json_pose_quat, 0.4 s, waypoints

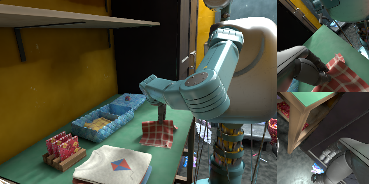R 141 -401 733, -34 0 -94, 94 0 -34, 42, tips 15 18 124, 21 75 126, 4 75 125. L 300 220 878, 1 -4 -100, -6 100 -4, 0, tips 15 -37 125, 22 -52 126, 4 -51 125. Base. Camera 83 973 1258, 38 -88 -30, -92 -38 -5
{"right": {"position": [0.141, -0.401, 0.733], "rotation": [0.122, -0.696, -0.697, 0.124], "gripper": 0.042, "thumb": [0.015, 0.018, 0.124], "index": [0.021, 0.075, 0.126], "middle": [0.004, 0.075, 0.125]}, "left": {"position": [0.300, 0.220, 0.878], "rotation": [0.003, -0.030, 0.999, -0.022], "gripper": 0.000, "thumb": [0.015, -0.037, 0.125], "index": [0.022, -0.052, 0.126], "middle": [0.004, -0.051, 0.125]}, "base": [0.000, 0.000, 0.000]}

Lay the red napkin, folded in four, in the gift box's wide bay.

{"right": {"thumb": [0.015, 0.018, 0.125]}, "left": {"position": [0.324, 0.224, 0.967], "rotation": [0.010, -0.124, 0.990, -0.067], "thumb": [0.016, -0.051, 0.121], "index": [0.021, -0.043, 0.123], "middle": [0.005, -0.048, 0.124]}}
